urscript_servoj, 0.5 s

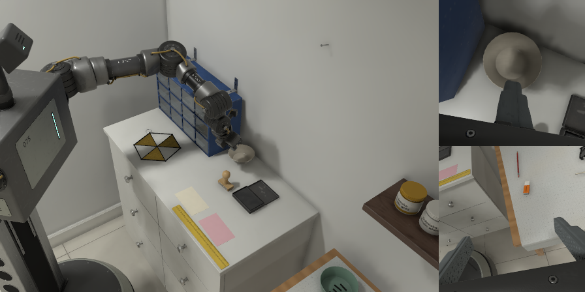R joints 10 83 -9 98 -54 24 -115, 493 -498 202, 49 57 -66, 68 -72 -12, 110. L joints 93 37 -115 80 -72 -21 9, 631 433 97, 27 38 -89, 81 -58 0, 0. Torso joints 753. Camera 756 -822 1191, -11 75 -65, 99 16 2
servoj([0.1773, 1.4458, -0.1511, 1.7053, -0.9365, 0.4151, -2.0057]) # right
rq_move(0) # right
servoj([1.6216, 0.6408, -2.0015, 1.3926, -1.2576, -0.3685, 0.1533]) # left
rq_move(255) # left
set_torso([0.753])

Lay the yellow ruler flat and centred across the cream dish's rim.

servoj([0.1790, 1.4446, -0.1525, 1.7046, -0.9380, 0.4150, -2.0063]) # right
servoj([1.6122, 0.6270, -1.9984, 1.3383, -1.2498, -0.3623, 0.1411]) # left
